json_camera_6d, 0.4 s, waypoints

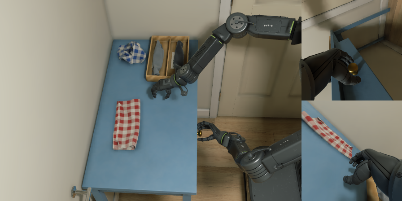R 48 -19 1670, -13 58 80, -99 -15 -5, 39, tips 12 13 105, 18 65 106, 3 65 105, -11 66 102, -23 68 92. L 236 161 1681, -89 21 40, -8 80 -60, 46, tips 12 -10 105, 17 -69 105, 3 -69 105, -11 -69 102, -23 -71 92. Base. Camera 2154, -8 -60 -79
{"right": {"position": [0.048, -0.019, 1.670], "rotation": [-0.096, 0.797, -0.596, -0.987, -0.154, -0.046], "gripper": 0.039, "thumb": [0.012, 0.013, 0.105], "index": [0.018, 0.065, 0.106], "middle": [0.003, 0.065, 0.105], "ring": [-0.011, 0.066, 0.102], "little": [-0.023, 0.068, 0.092]}, "left": {"position": [0.236, 0.161, 1.681], "rotation": [0.448, 0.565, 0.693, -0.078, 0.797, -0.599], "gripper": 0.046, "thumb": [0.012, -0.010, 0.105], "index": [0.017, -0.069, 0.105], "middle": [0.003, -0.069, 0.105], "ring": [-0.011, -0.069, 0.102], "little": [-0.023, -0.071, 0.092]}, "base": [0.000, 0.000, 0.000]}

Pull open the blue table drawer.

{"right": {"position": [0.048, -0.019, 1.670], "rotation": [-0.096, 0.798, -0.595, -0.987, -0.154, -0.046], "gripper": 0.039, "thumb": [0.012, 0.013, 0.105], "index": [0.018, 0.065, 0.106], "middle": [0.003, 0.066, 0.105], "ring": [-0.011, 0.066, 0.102], "little": [-0.023, 0.068, 0.092]}, "left": {"position": [0.233, 0.161, 1.681], "rotation": [0.448, 0.565, 0.693, -0.078, 0.797, -0.599], "gripper": 0.045, "thumb": [0.012, -0.010, 0.105], "index": [0.017, -0.067, 0.105], "middle": [0.003, -0.068, 0.105], "ring": [-0.011, -0.065, 0.102], "little": [-0.023, -0.066, 0.092]}, "base": [0.000, 0.000, 0.000]}
